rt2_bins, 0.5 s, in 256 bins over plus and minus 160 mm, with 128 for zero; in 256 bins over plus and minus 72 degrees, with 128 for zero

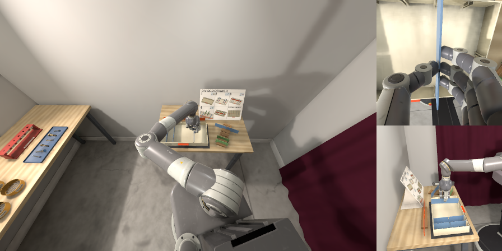R 617 -90 97, 2 -13 -99, -31 -94 12, 0, tips 0 -12 175, 30 8 177, 0 8 178, -30 9 177. Base. Camera 12 136 978, 59 -17 -79, -28 -96 0

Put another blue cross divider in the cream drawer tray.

0 127 129 121 129 130 128 255 128 128 128 128 128 128 128 128 128 128 127 128 128 128 128
